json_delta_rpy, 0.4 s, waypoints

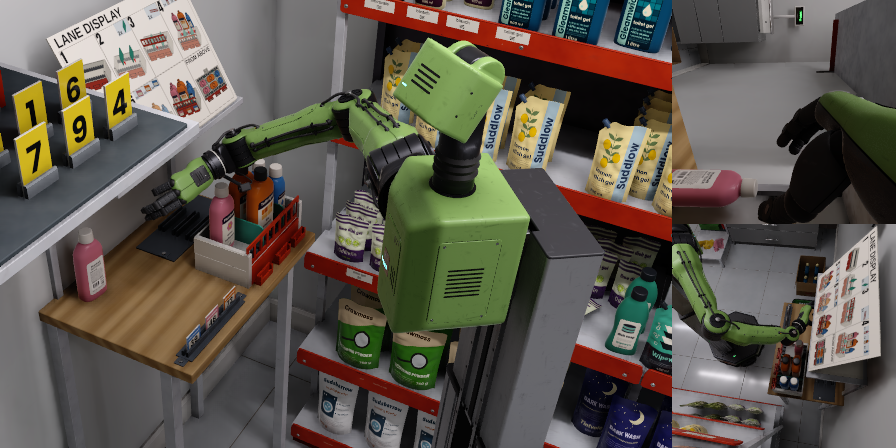R 484 -545 1089, 81 -17 -55, 35 90 24, 60, tips 15 9 125, 24 84 126, 7 84 125, -10 40 66. Base. Camera 462 973 2125, -20 -79 -58, -98 19 7

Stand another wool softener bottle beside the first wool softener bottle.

{"arm": {"position": {"x": 72.9, "y": 13.6, "z": -8.8}, "rotation": {"roll": 1.4, "pitch": -9.3, "yaw": -24.7}, "thumb": {"thumb_x": 0.1, "thumb_y": -0.2, "thumb_z": 0.0}, "index": {"index_x": 0.0, "index_y": 0.2, "index_z": 0.0}, "middle": {"middle_x": 0.0, "middle_y": 0.1, "middle_z": 0.0}, "ring": {"ring_x": 0.0, "ring_y": 0.0, "ring_z": 0.1}}}
